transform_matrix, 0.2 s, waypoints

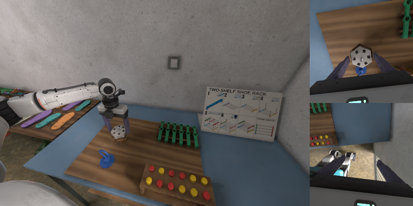R 310 -320 320, 0 0 -100, 0 -100 0, 128. L 413 390 116, 0 0 -100, 25 -97 0, 94. Base. Camera 150 40 552, 75 37 -55, 44 -90 0
right matrix: 1.000 -0.001 0.000 0.310 -0.001 -1.000 0.000 -0.320 0.000 0.000 -1.000 0.320; gripper: 0.128
left matrix: 0.969 0.246 0.001 0.413 0.246 -0.969 0.000 0.390 0.001 0.000 -1.000 0.116; gripper: 0.094
base: 0.000 0.000 0.000

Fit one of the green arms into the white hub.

right matrix: 1.000 -0.001 0.000 0.310 -0.001 -1.000 0.001 -0.320 0.000 -0.001 -1.000 0.319
left matrix: 0.967 0.256 0.003 0.413 0.256 -0.966 -0.010 0.390 0.000 0.011 -1.000 0.138
base: -0.001 0.000 0.000
